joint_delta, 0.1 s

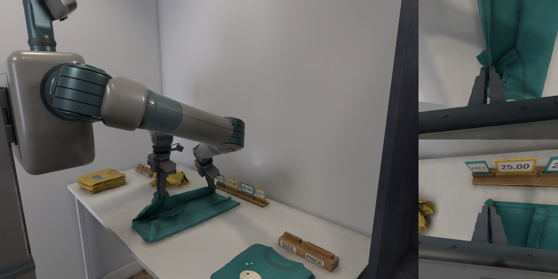R joints 71 9 -105 75 -133 44 -88, 725 86 59, 45 31 -84, 1 -94 -35, 4. L joints 80 17 -111 119 -110 87 -67, 428 74 112, 4 21 -98, 11 -97 -21, 6. Torso joints 840. Base. Camera -114 -859 582, 64 73 -22, 75 -66 -2

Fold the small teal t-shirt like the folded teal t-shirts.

R488528508505509453486502 L477450505447509519564501 B500500500
